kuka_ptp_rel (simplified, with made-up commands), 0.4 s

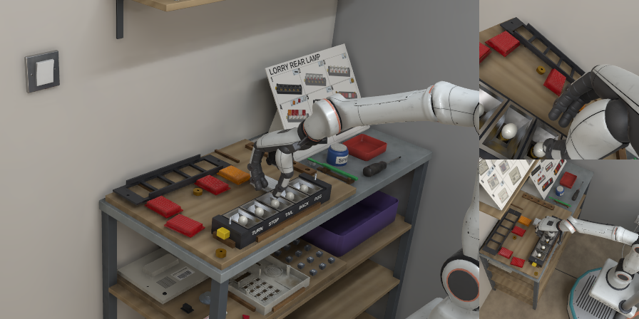R joints -4 -3 117 -9 29 -7, 621 56 95, 7 -3 -100, 99 8 7, 30, tips 21 41 177, 34 92 178, 9 92 178, -14 57 94, -31 56 85. Torso joints 384. Camera -462 1258 969, 63 -63 -45, -68 -73 7

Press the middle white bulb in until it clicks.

PTP_REL {A1 -0.04, A2 0.62, A3 0.63, A4 0.24, A5 -1.44, A6 0.55}
GRIP(29.9)
